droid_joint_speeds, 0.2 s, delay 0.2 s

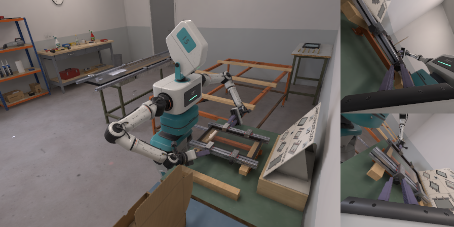R joints 67 94 -105 123 -10 37 -162, 332 -191 99, 27 91 -32, 76 0 65, 31. L joints 63 75 -108 100 5 65 -69, 331 173 95, 1 -100 0, -38 -1 92, 23. Torso joints 376. Base. Camera 772 -1075 880, -53 71 -47, 81 58 -5

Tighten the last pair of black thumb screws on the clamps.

[0.00, 0.00, 0.00, 0.00, 0.00, 0.00, 0.00, 0.88, 0.00, 0.00, 0.00, 0.00, 0.00, 0.01, 0.01, 0.86, 0.000, 0.000, 0.000, 0.00]
